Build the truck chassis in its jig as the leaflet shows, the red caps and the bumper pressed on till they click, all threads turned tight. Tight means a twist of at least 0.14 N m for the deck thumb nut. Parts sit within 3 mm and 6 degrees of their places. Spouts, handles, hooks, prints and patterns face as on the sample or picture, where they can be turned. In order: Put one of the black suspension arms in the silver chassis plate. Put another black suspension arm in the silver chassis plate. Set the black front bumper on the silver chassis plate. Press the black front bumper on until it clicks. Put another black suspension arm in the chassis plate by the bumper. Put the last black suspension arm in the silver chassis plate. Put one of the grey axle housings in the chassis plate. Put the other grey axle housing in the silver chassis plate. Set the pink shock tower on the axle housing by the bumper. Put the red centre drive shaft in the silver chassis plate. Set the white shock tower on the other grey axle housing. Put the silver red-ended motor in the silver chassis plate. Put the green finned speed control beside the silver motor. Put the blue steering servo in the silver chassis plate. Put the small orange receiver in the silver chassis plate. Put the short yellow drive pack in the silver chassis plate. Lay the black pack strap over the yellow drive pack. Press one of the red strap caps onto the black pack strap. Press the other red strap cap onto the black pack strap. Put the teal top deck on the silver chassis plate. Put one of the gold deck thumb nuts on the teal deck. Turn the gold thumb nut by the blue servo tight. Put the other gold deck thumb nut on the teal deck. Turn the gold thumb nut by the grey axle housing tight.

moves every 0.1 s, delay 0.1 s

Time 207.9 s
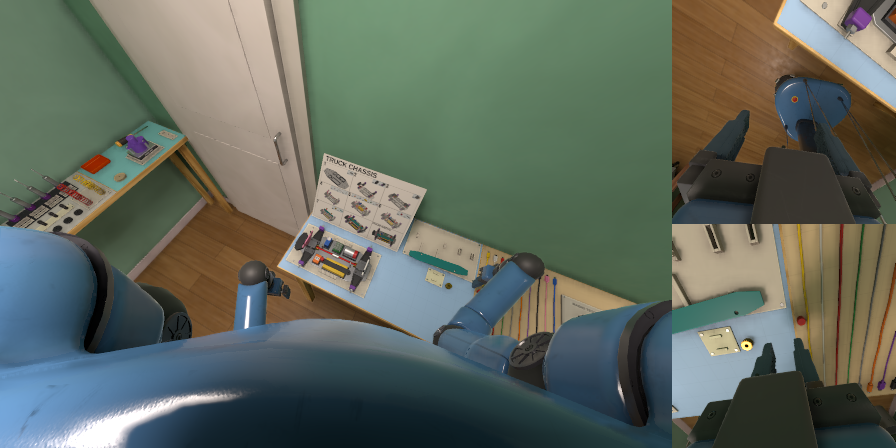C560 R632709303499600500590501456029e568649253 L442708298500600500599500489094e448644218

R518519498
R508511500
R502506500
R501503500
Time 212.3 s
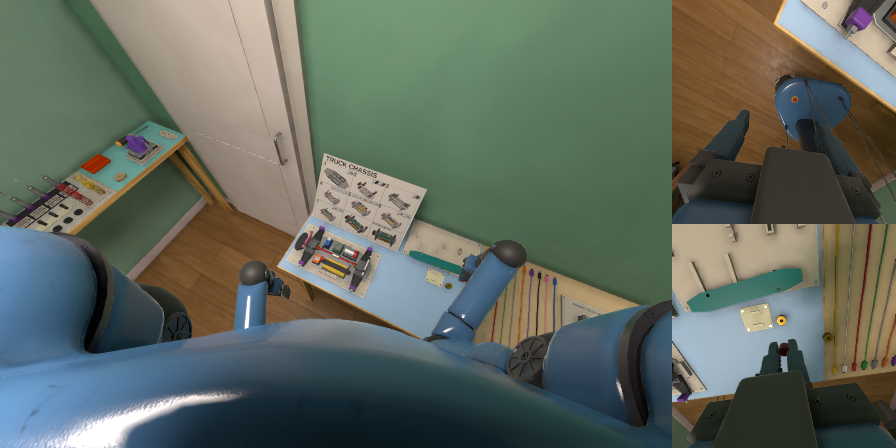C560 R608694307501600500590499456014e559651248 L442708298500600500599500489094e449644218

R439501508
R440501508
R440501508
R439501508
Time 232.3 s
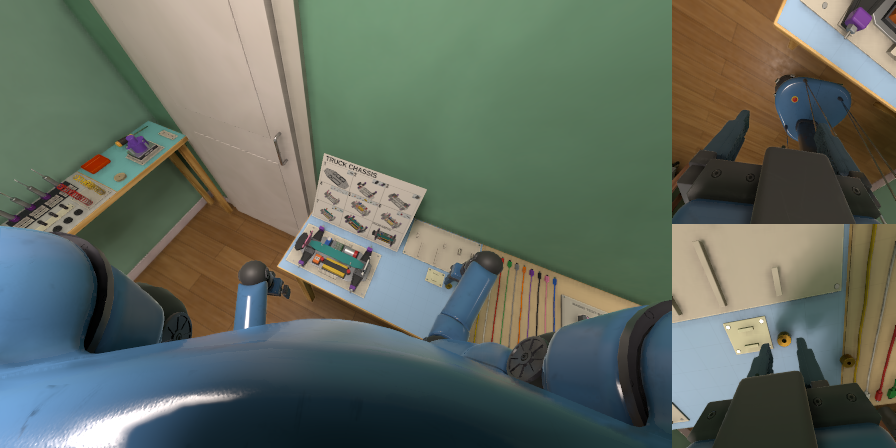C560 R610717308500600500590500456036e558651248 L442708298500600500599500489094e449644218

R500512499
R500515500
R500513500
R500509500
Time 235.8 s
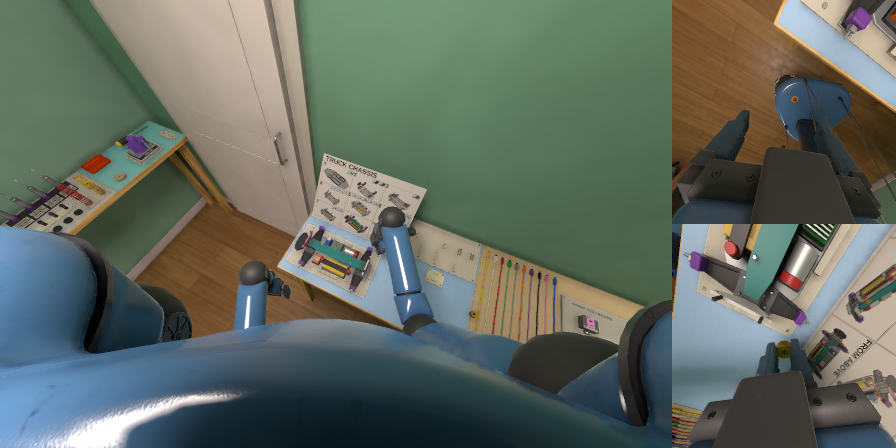C560 R537702339500600500469500595021e550650259 L442708298500600500599500489094e449644218

R451499512500458500500
R452499510500458501500
R452500509500458501500
R451500509500458501500
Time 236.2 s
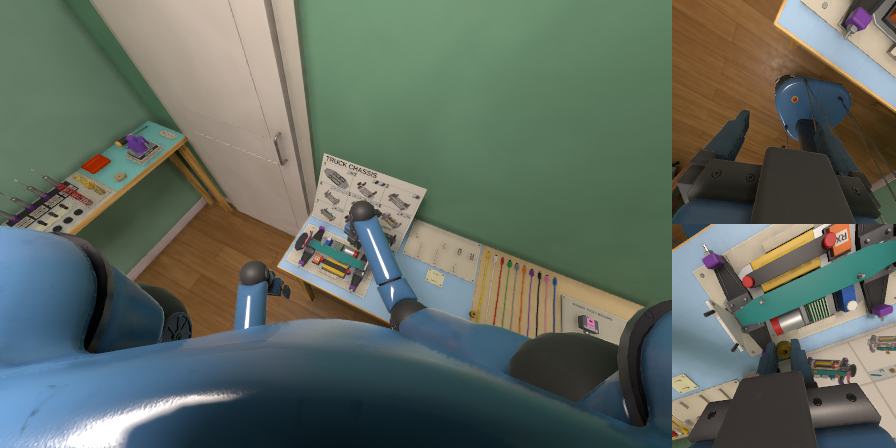C560 R515702344500600500417500556021e544647268 L442708298500600500599500489094e449644218

R451499508500459501500
R454499507500460501500
R457501506501463501500
R465506503501470500500
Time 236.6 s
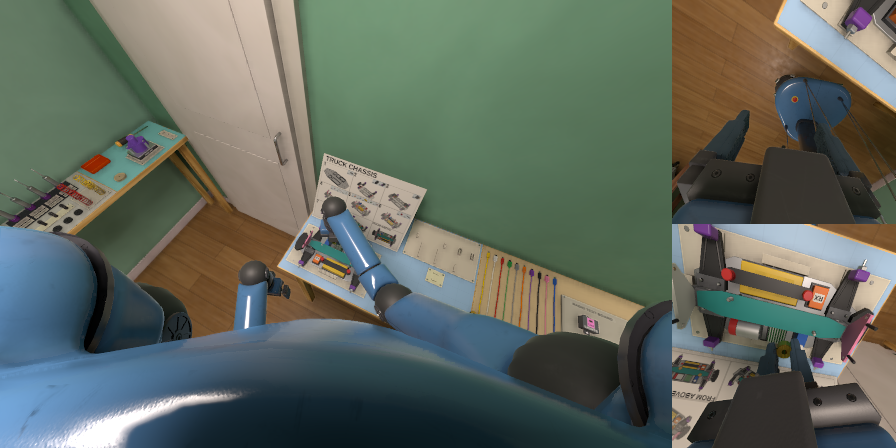C560 R494702347500600499400500496021e534642276 L442708298500600500599500489094e449644218

R474512502500478500500
R485512501500487501500
R494509501500494501500
R498506500
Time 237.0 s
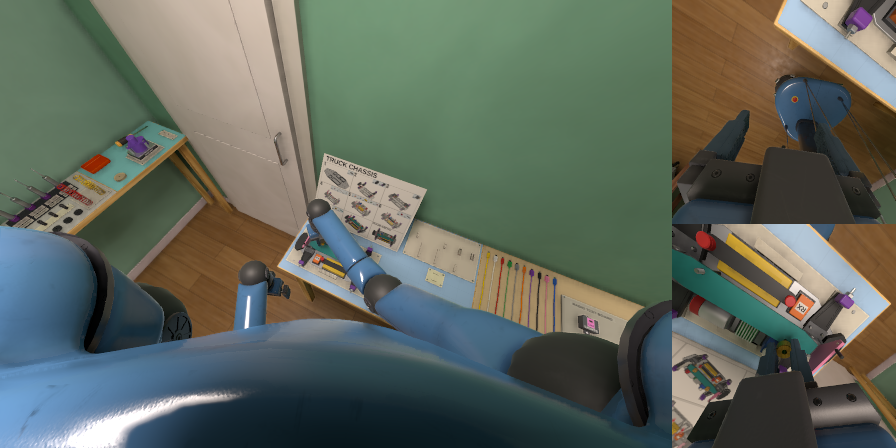C560 R484707348500600500405500468021e527638281 L442708298500600500599500489094e449644218

R499502500500499500500
hold
R500500500
hold
hold
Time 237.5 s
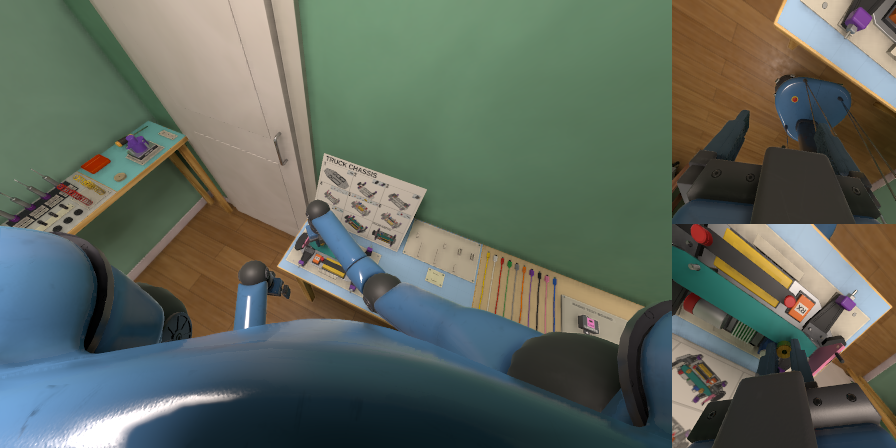C560 R484708348500600500406500466021e527637282 L442708298500600500599500489094e449644218

hold
R500500500
R500501500
R500503500
R500504500
R500504500
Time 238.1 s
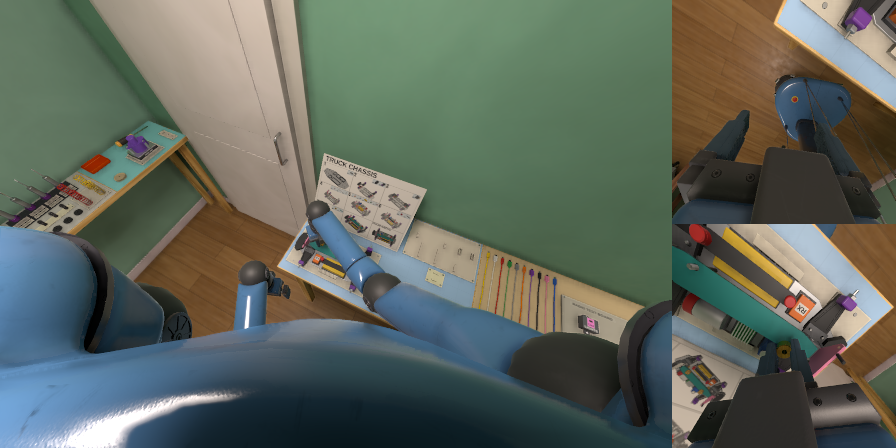C560 R484709348500600500406500466021e527637282 L442708298500600500599500489094e449644218

R500504500
R500503500
R500501500501500500500
hold
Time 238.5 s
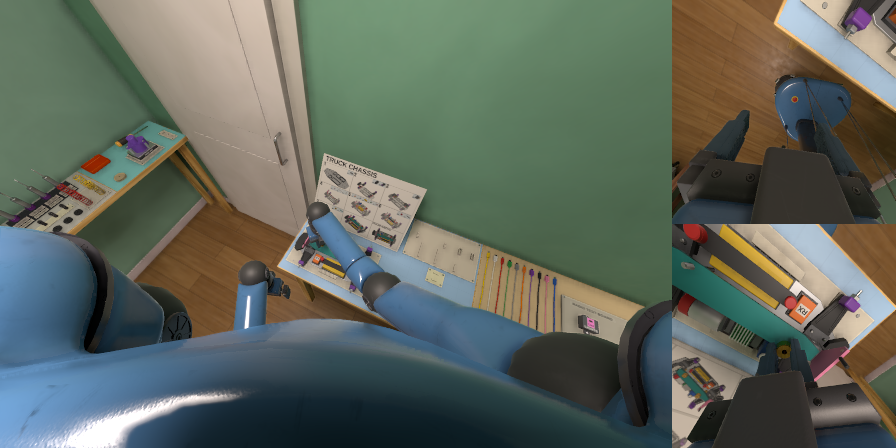C560 R484710348500600499406500466021e526637282 L442708298500600500599500489094e449644218

hold
R500501500500514500500
R500501500500529500500
R500501500500542500500
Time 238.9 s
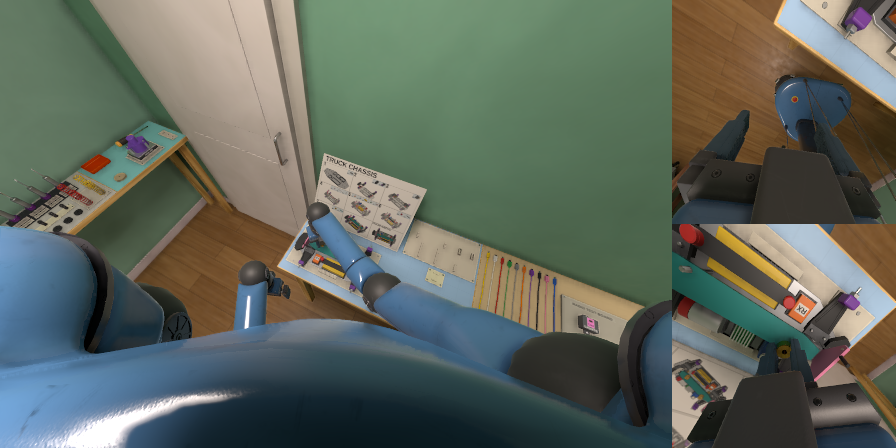C560 R484710348500600500403500475021e526637282 L442708298500600500599500489094e449644218

R500501500500553500500
R500501500500557500500
R500501500500558500500
R500501500500559500500
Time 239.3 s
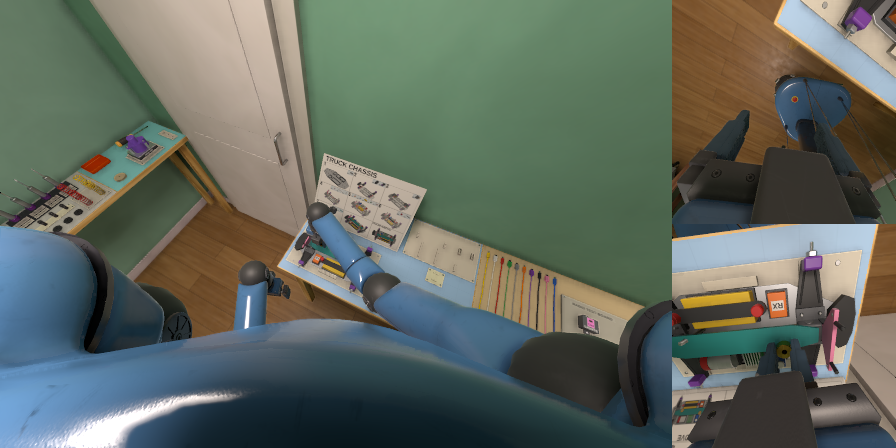C560 R484710348500600500412500547021e526637282 L442708298500600500599500489094e449644218

R500501500500559500500
R500501500500558500500
R500501500500559500500
R500501500500559500500
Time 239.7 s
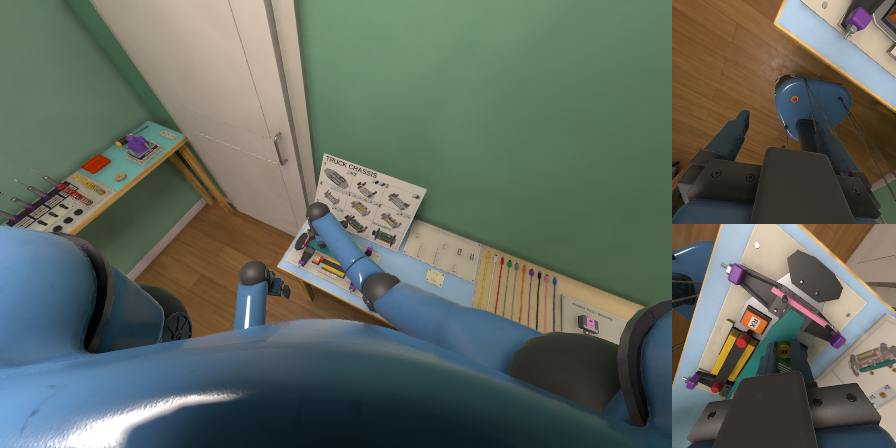C560 R484710348500600500481500598021e526637282 L442708298500600500599500489094e449644218

R500501500500558500500
R500501500500558500500
R500501500500559500500
R500501500500559500500
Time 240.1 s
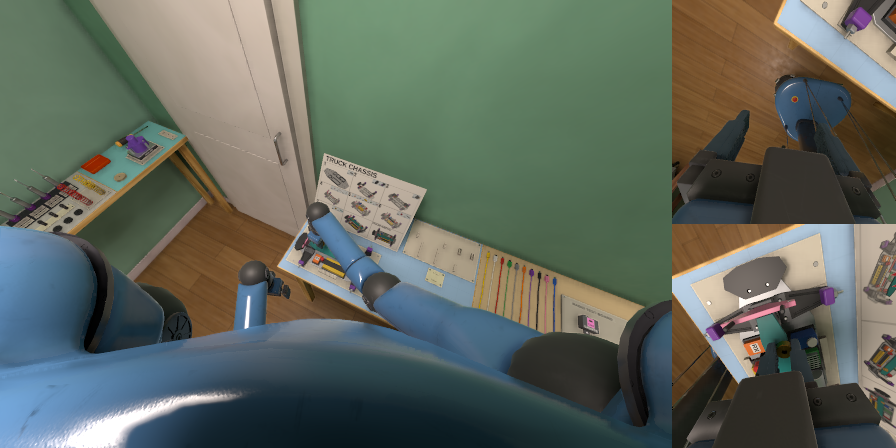C560 R484710348500600500564500577021e526637282 L442708298500600500599500489094e449644218

R500501500500558500500
R500501500500558500500
R500501500500558500500
R500501500500558500500
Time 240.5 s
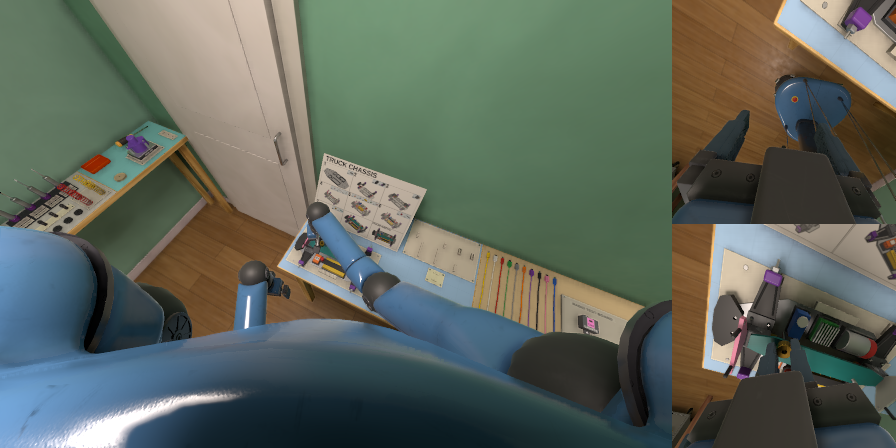C560 R484711348500600500600500498021e526637282 L442708298500600500599500489094e449644218

R500501500500559500500
R500501500500559500500
R500501500500558500500
R500501500500558500500
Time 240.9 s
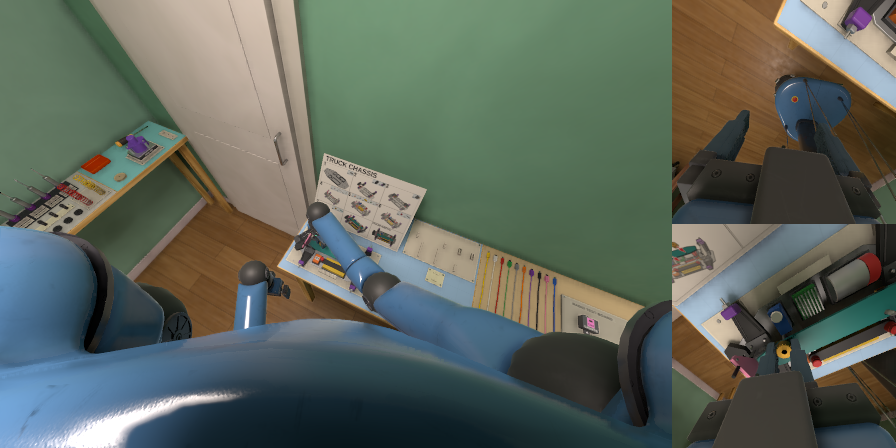C560 R484711348500600500561500421021e526637282 L442708298500600500599500489094e449644218

R500501500500558500500
R500501500500558500500
R500501500500557500500
R500501500500548500500
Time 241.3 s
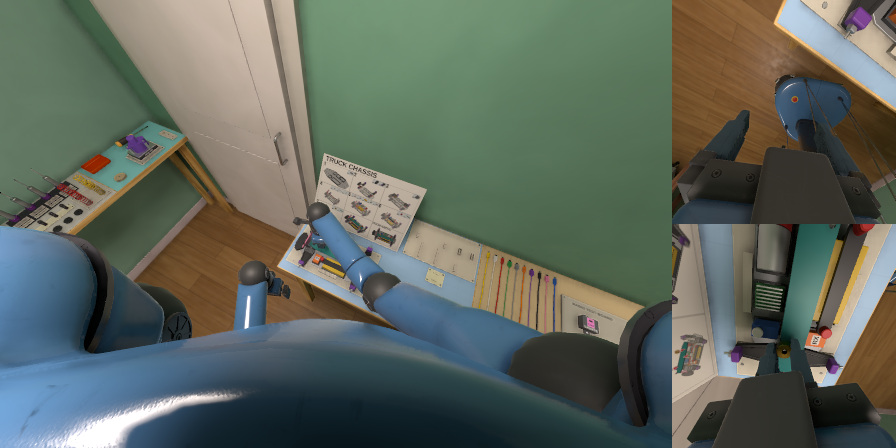C560 R484711348500600500478500402021e526637282 L442708298500600500599500489094e449644218

R500501500500535500500
R500501500500519500500
R500501500500507500500
hold
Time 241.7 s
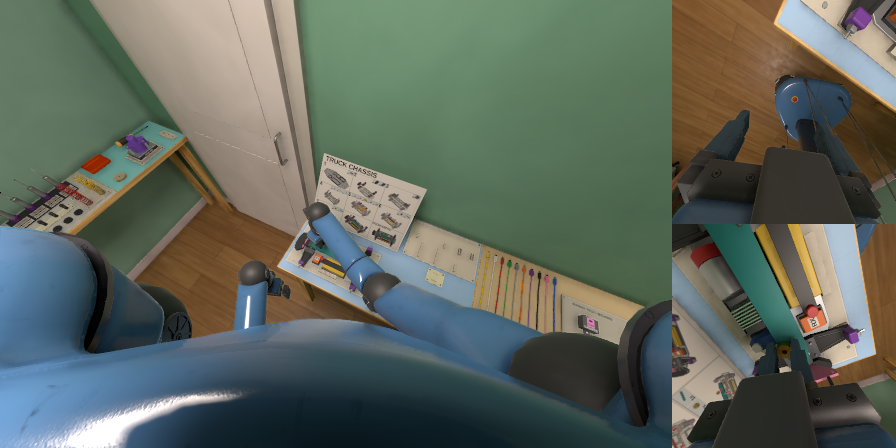C560 R484711348500600500431500427021e526637282 L442708298500600500599500489094e449644218

hold
R500501500500498500510
R500501500500494500508
R500501500500486500500
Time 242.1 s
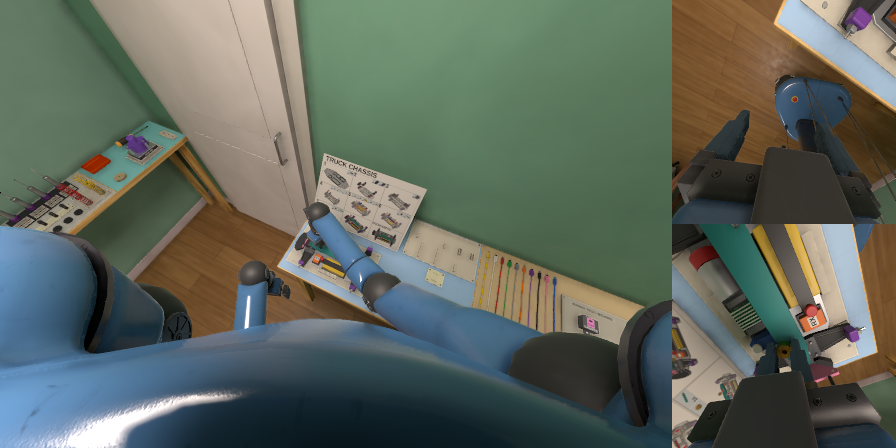C560 R484711348500600500431500427021e526637282 L442708298500600500599500489094e449644218

R500501500500475500500
R500500500500461500500
R500499500500449500500
R500500499500443500500
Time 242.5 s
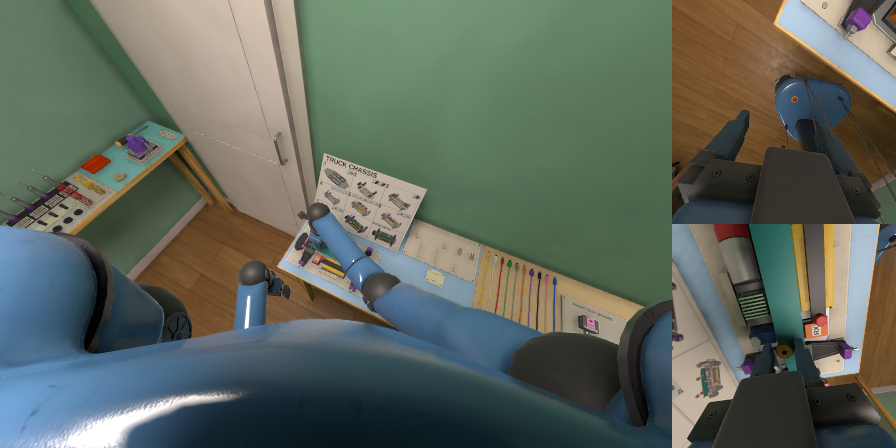C560 R484711348500600500464500407031e526637282 L442708298500600500599500489094e449644218

R500500500500442500500
R500500500500442500500
R500499500500442500500
R500500500500443500500
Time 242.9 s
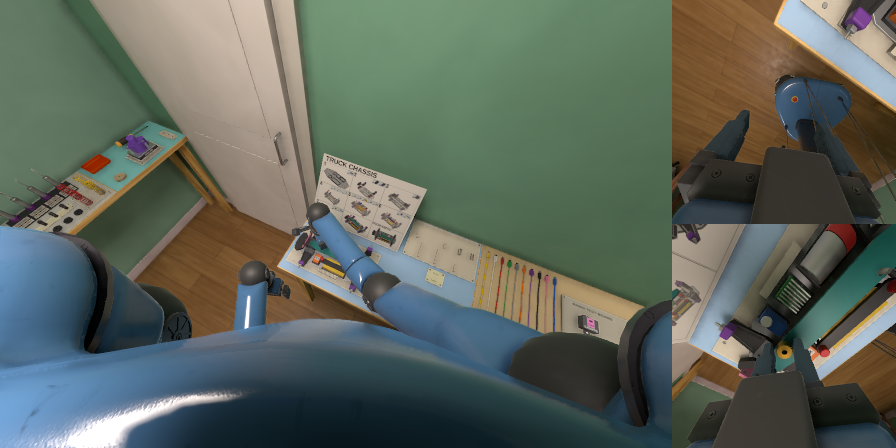C560 R484711348500600500549500413029e526637282 L442708298500600500599500489094e449644218

R500500500500443500500
R500500500500442500500
R500500500500442500500
R500499500500443500500
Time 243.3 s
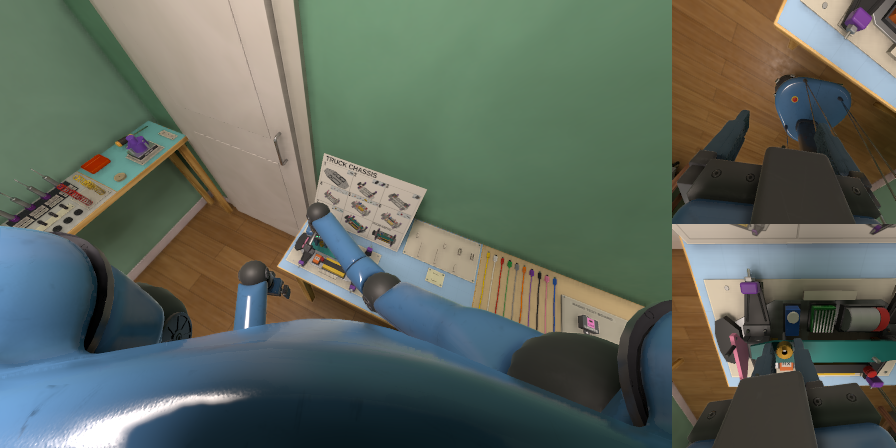C560 R484711348500600500599500484029e526637282 L442708298500600500599500489094e449644218

R500499500500443500500
R501500500500442500500
R501500500500442500500
R500500499500443500500
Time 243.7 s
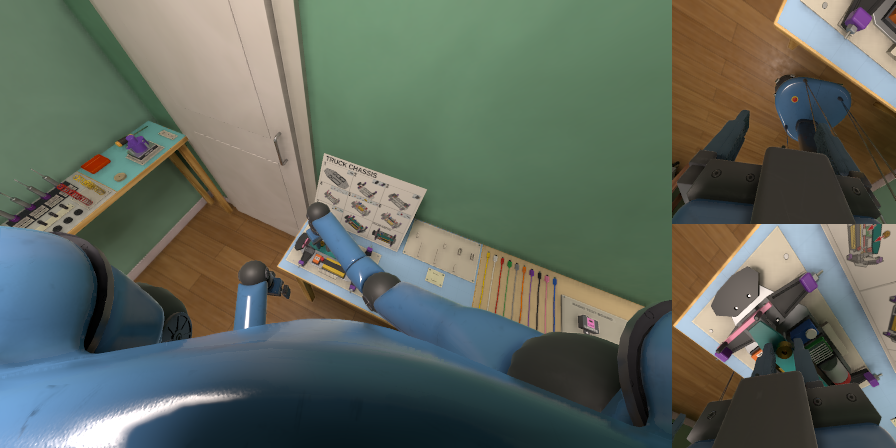C560 R484711348500600500575500566029e526637282 L442708298500600500599500489094e449644218

R500500499500443500500
R500500500501442500500
R500500500501442500500
R500500500500442500500
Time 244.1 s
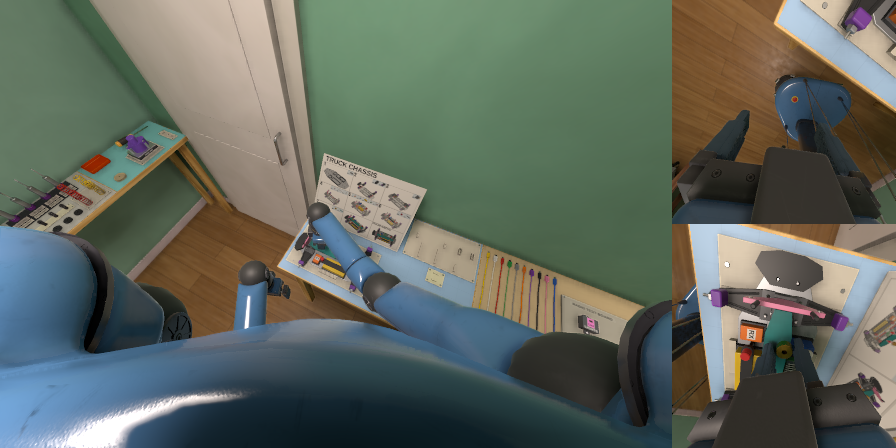C560 R484711348500600500496500600029e527637282 L442708298500600500599500489094e449644218

R500499500500443500500
R500499500500443500500
R500500500500442500500
R500500500500442500500
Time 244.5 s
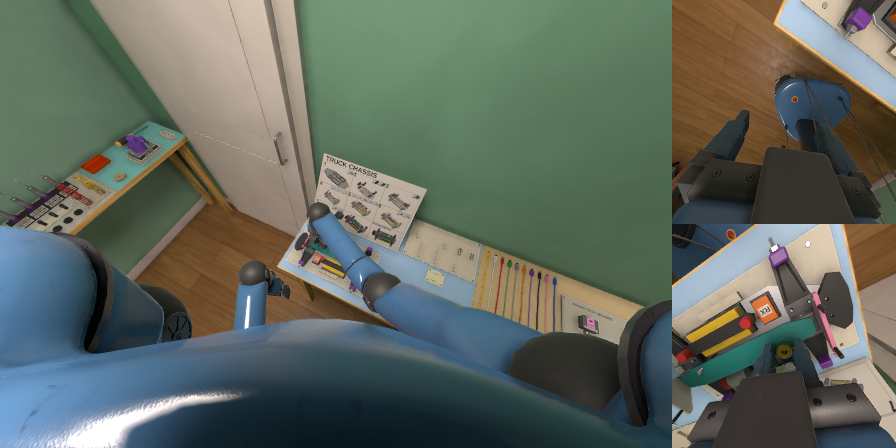C560 R484711348500600500420500560029e526637282 L442708298500600500599500489094e449644218

R500500500501444500472
R500500500501454500500
R500500499500466500500
hold
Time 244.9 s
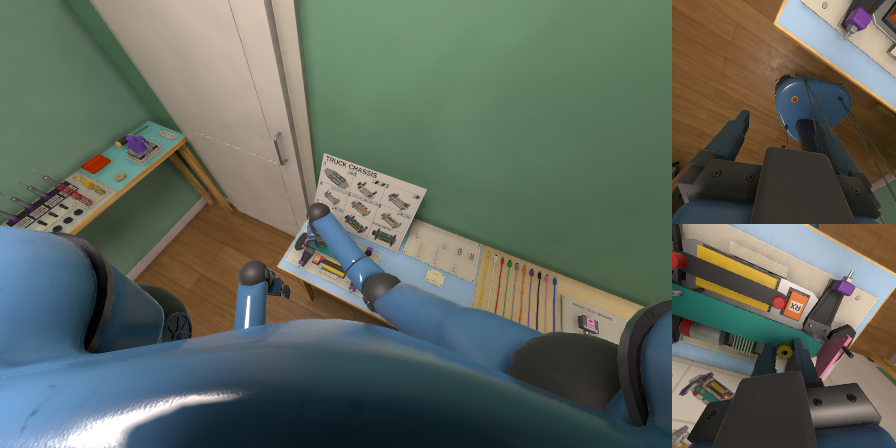C560 R484711348500600500402500482029e527637282 L442708298500600500599500489094e449644218

R500499500500500500500
R500499500500513500500
R500499500500525500500
R500499500500539500500
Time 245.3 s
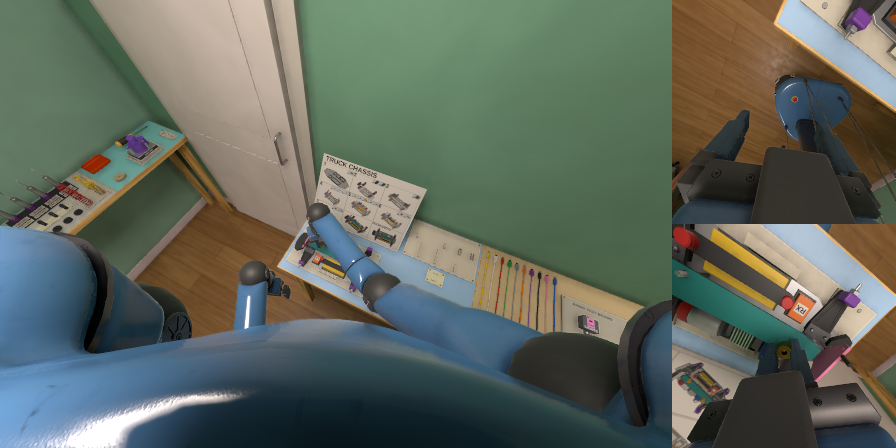C560 R484711348500600500403500477021e526637282 L442708298500600500599500489094e449644218

R500499500500551500500
R500499500500557500500
R500499500500558500500
R500499500500558500500
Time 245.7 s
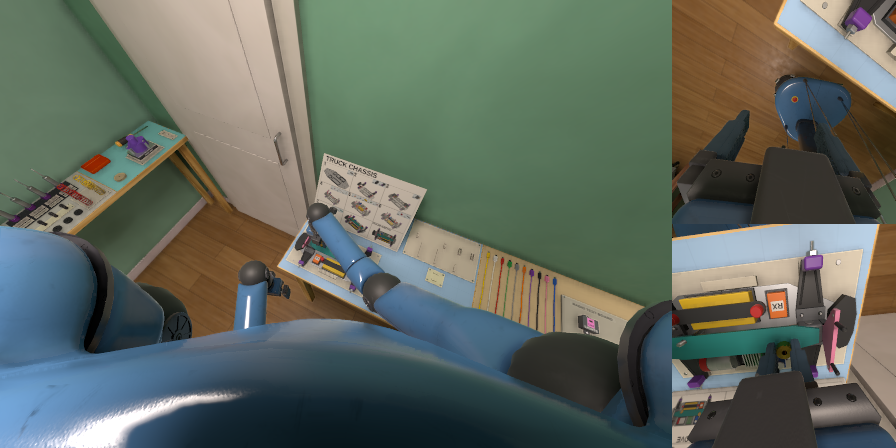C560 R484711348500600500412500547021e526637282 L442708298500600500599500489094e449644218

R500499500500558500500
R500499500500558500500
R500499500500558500500
R500499500500557500500
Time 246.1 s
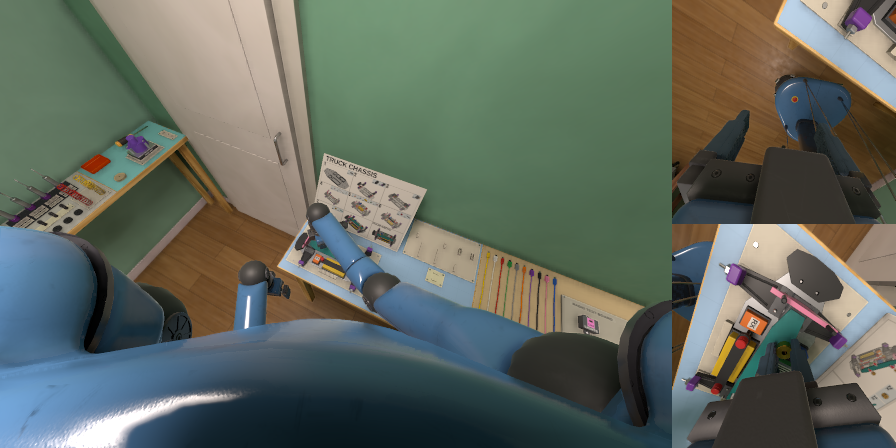C560 R484711348500600500482500598021e526637282 L442708298500600500599500489094e449644218

R500499500500558500500
R500499500500558500500
R500499500500558500500
R500499500500558500500
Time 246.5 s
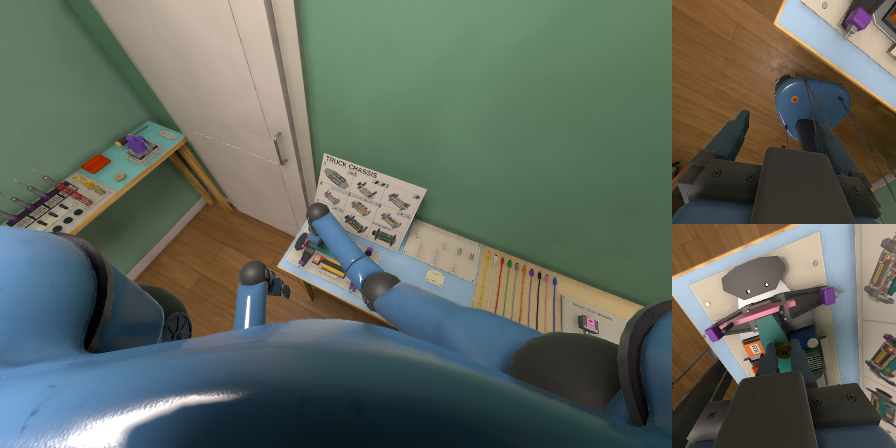C560 R484711348500600500565500576021e526637282 L442708298500600500599500489094e449644218

R500499500500558500500
R500499500500557500500
R500499500500557500500
R500499500500558500500
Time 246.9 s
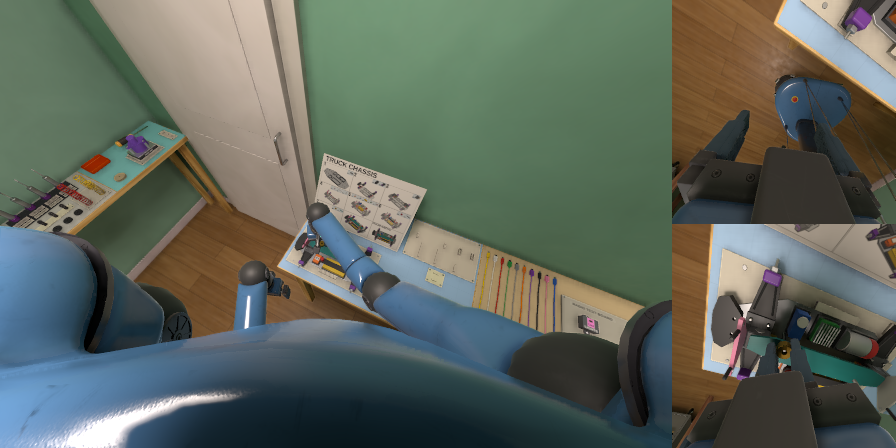C560 R484711348500600500600500498021e526637282 L442708298500600500599500489094e449644218

R500499500500558500500
R500499500500558500500
R500499500500557500500
R500499500500558500500
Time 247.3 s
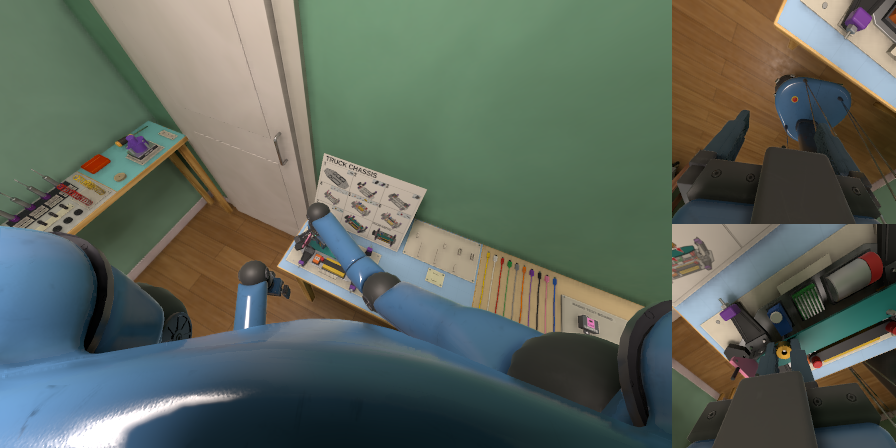C560 R484711348500600500561500421021e526637282 L442708298500600500599500489094e449644218

R500499500500558500500
R500499500500557500500
R500499500500556500500
R500499500500547500500
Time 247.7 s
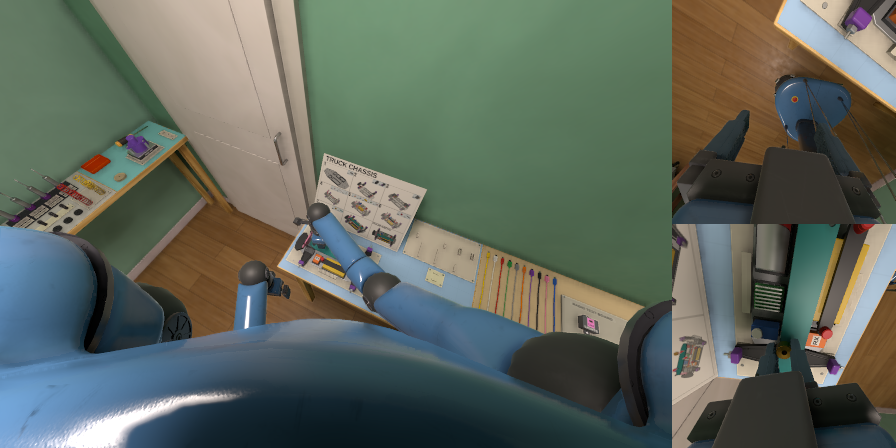C560 R484711348500600500477500403021e526637282 L442708298500600500599500489094e449644218

R500499500500534500500
R500499500500519500500
hold
hold
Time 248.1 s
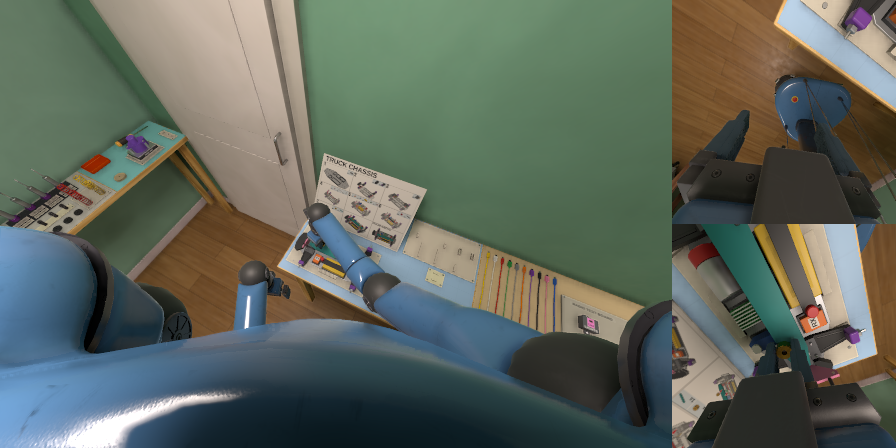C560 R484711348500600500431500428021e527637282 L442708298500600500599500489094e449644218

R500499500500498500510
R500499500500494500507
R500499500500485500500
R500499500500475500500
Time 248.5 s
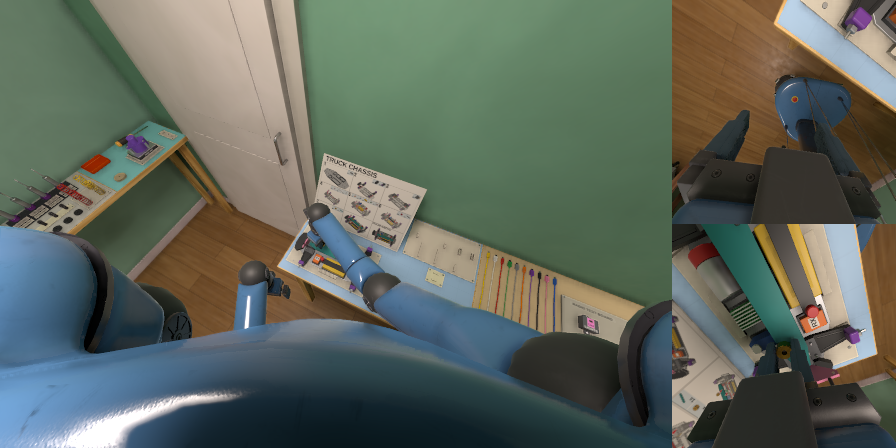C560 R484711348500600500433500426021e526637282 L442708298500600500599500489094e449644218

R500500499500461500500
R500500499500449500500
R500500500500444500500
R500500500500442500500
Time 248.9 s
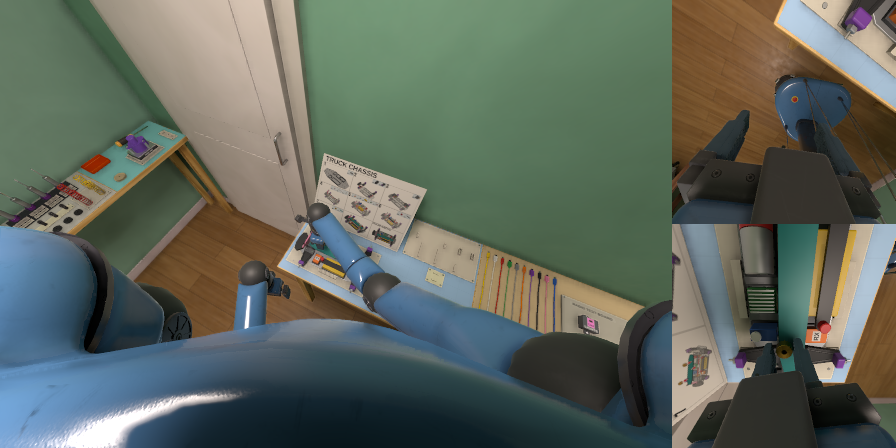C560 R484711348500600500485500401028e526637282 L442708298500600500599500489094e449644218

R500500500500442500500
R501500500500442499500
R501500500500443500500
R500500499500443500500
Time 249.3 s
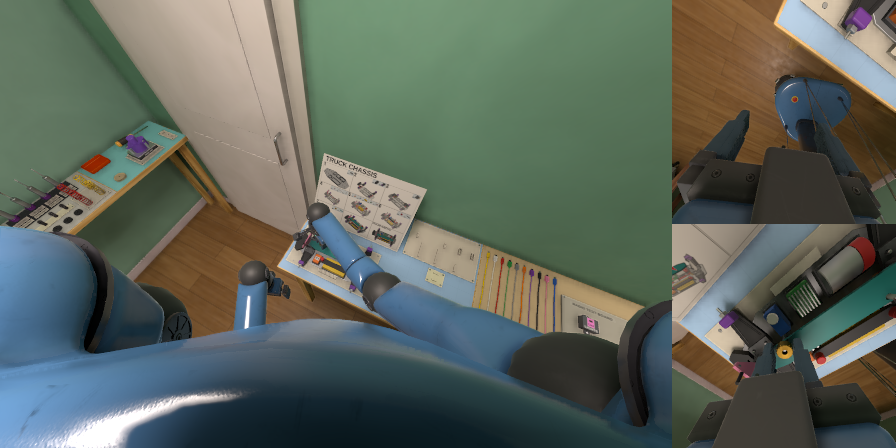C560 R484711348500600500567500426028e526637282 L442708298500600500599500489094e449644218

R500500499500442500500
R500500500500442500500
R500499500500442500500
R500499500500442500500
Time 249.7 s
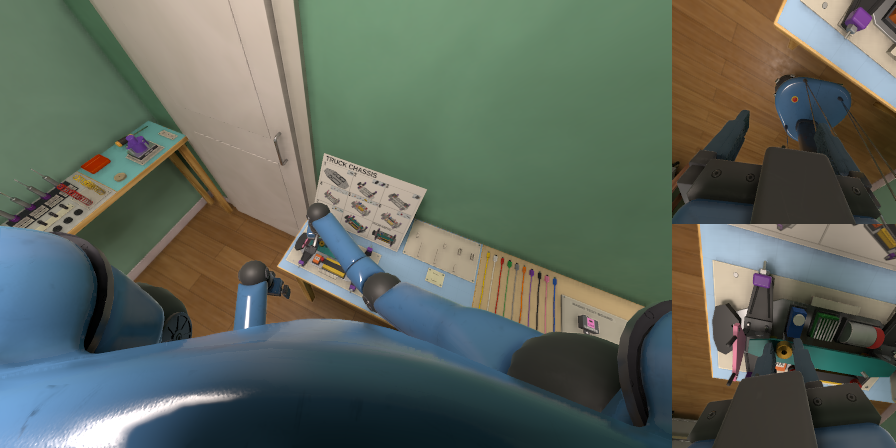C560 R484711348500600500600500505028e526637282 L442708298500600500599500489094e449644218

R500500500500442500500
R500500500500442500500
R500500500500443500500
R500500500500443500500
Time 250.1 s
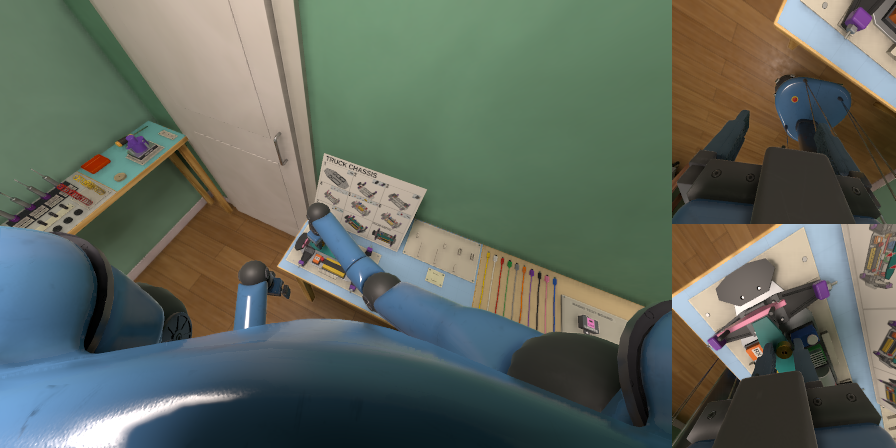C560 R484711348500600500558500581028e526637282 L442708298500600500599500489094e449644218

R500500500500442500500
R500499500500442500500
R500499500501442500500
R500500500501443500500
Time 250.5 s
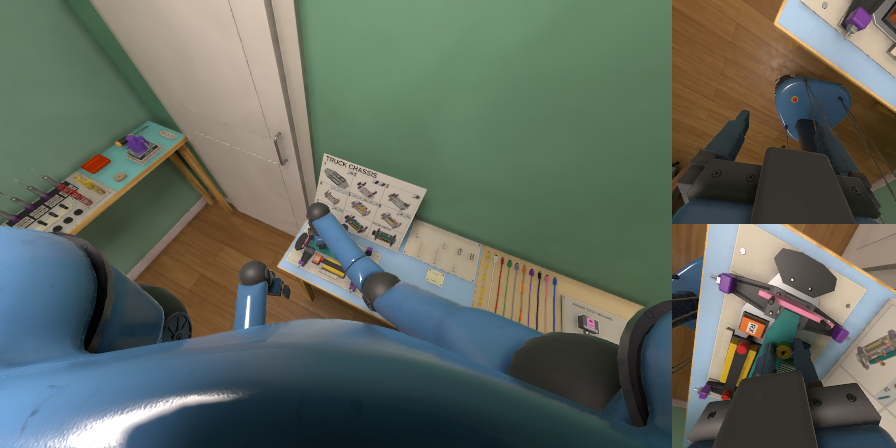C560 R484711348500600500474500597028e526637282 L442708298500600500599500489094e449644218

R500500499500442500500
R500499500500442500500
R500500500500443500500
R500500500500445500472
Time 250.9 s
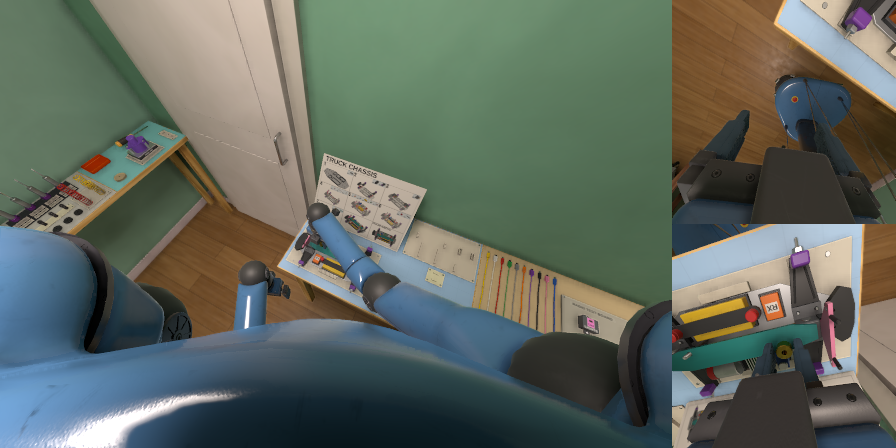C560 R484711348500600500408500540028e526637282 L442708298500600500599500489094e449644218

R500500500500453500500
R500500500500465500500
R500500500500483500500
R500499500500500500500
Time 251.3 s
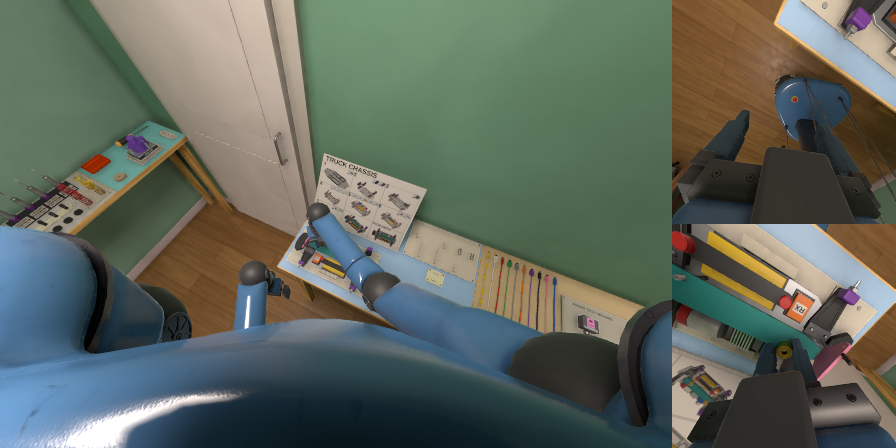C560 R484711348500600500404500471022e526637282 L442708298500600500599500489094e449644218

R500499500500514500500
R500499500500525500500
R500499500500539500500
R500500500500552500500
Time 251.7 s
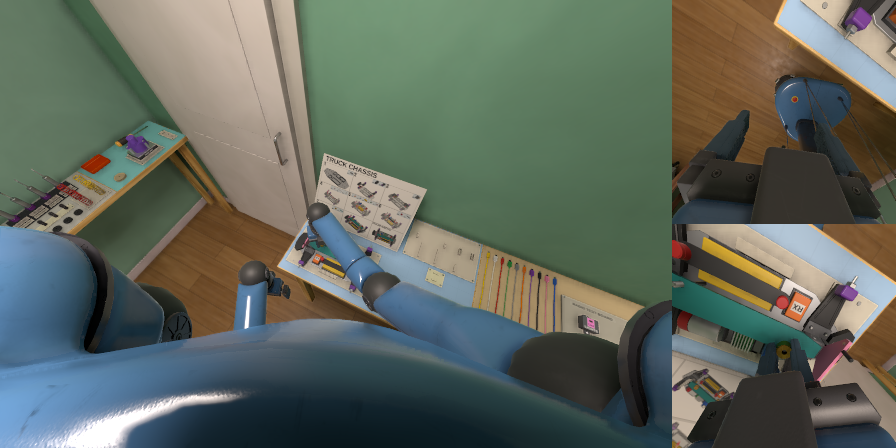C560 R484711348500600500401500488021e526637282 L442708298500600500599500489094e449644218

R500500500500557500500
R500500500500557500500
R500500500500558500500
R500500500500558500500
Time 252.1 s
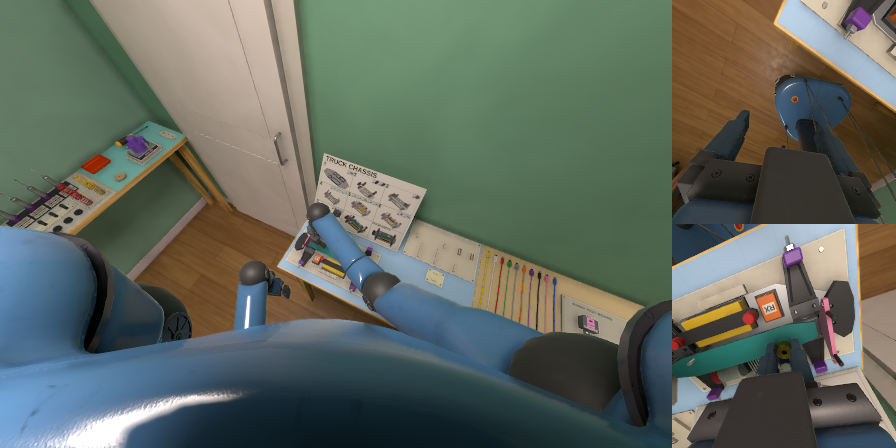C560 R484711348500600500424500566021e526637282 L442708298500600500599500489094e449644218

R500500500500558500500
R500500500500558500500
R500500500500558500500
R500500500500557500500
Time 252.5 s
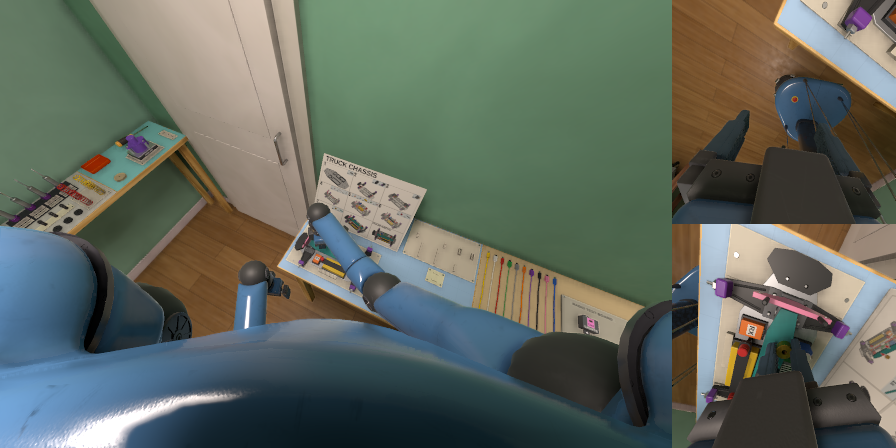C560 R484711348500600500504500600021e526637282 L442708298500600500599500489094e449644218

R500500500500557500500
R500500500500558500500
R500500500500558500500
R500500500500558500500
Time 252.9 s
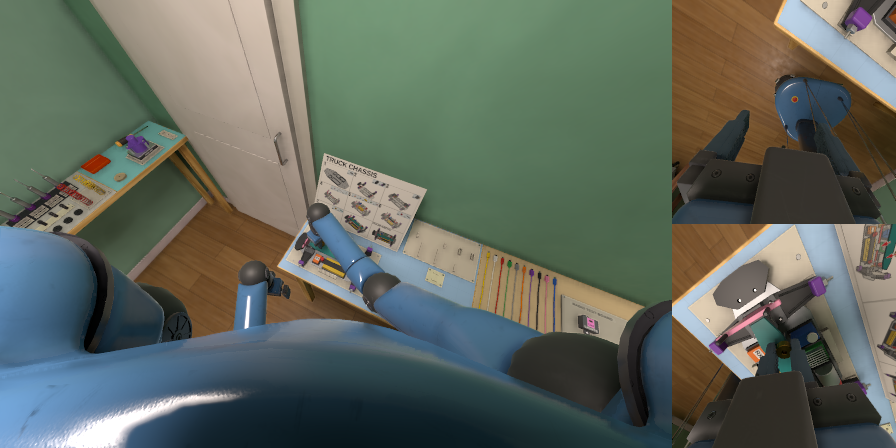C560 R484711348500600500580500560021e526637282 L442708298500600500599500489094e449644218

R500500500500557500500
R500500500500558500500
R500500500500558500500
R500500500500558500500
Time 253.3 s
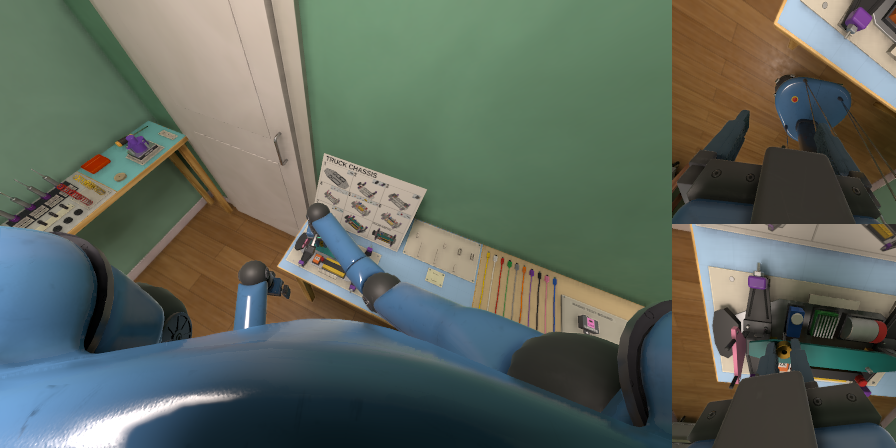C560 R484711348500600500597500476021e526637282 L442708298500600500599500489094e449644218

R500500500500558500500
R500500500500557500500
R500500500500557500500
R500500500500558500500
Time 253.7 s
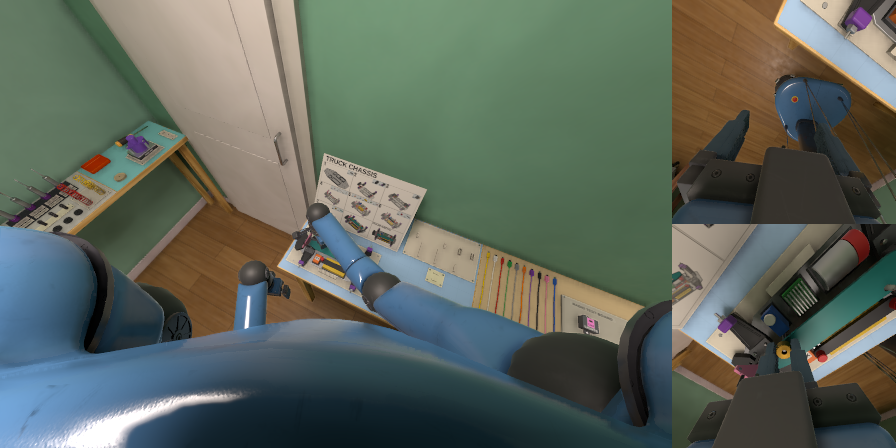C560 R484711348500600500543500409021e526637282 L442708298500600500599500489094e449644218

R500500500500558500500
R500500500500556500500
R500500500500547500500
R500499500500535500500
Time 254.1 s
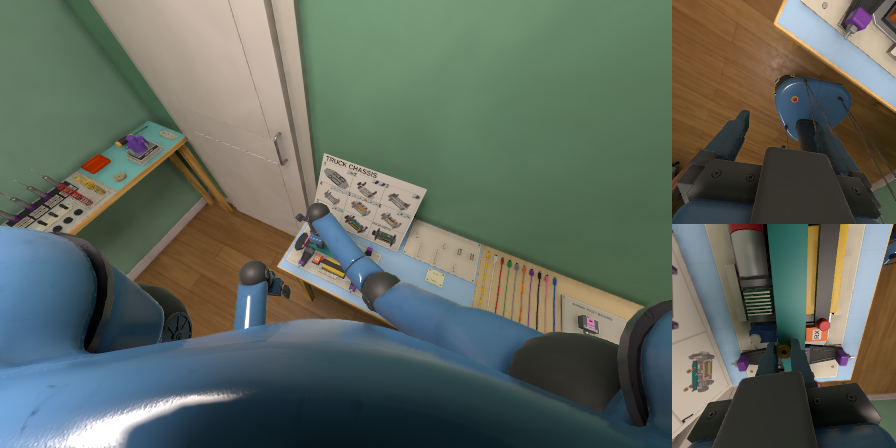C560 R484711348500600500457500410021e526637282 L442708298500600500599500489094e449644218

R500499500500519500500
hold
hold
R500499500500498500510
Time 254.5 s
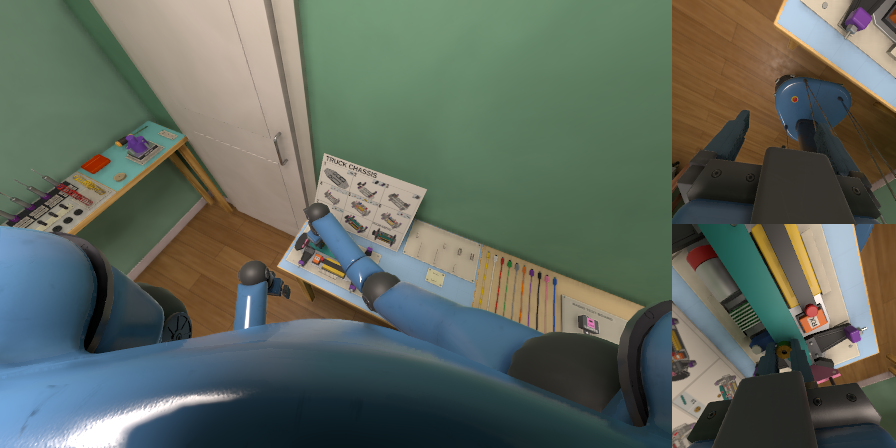C560 R484711348500600500430500428021e526637282 L442708298500600500599500489094e449644218

R500499500500494500507
R500499500500486500500
R500499500500475500500
R500500499500460500500
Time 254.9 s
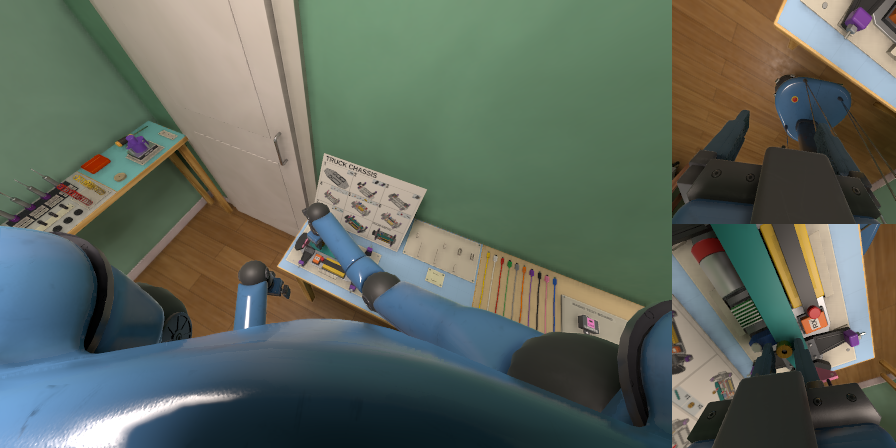C560 R484711348500600500439500421030e526637282 L442708298500600500599500489094e449644218

R500500499500448500500
R501500500500444500500
R501500500500443500500
R500500500500442500500
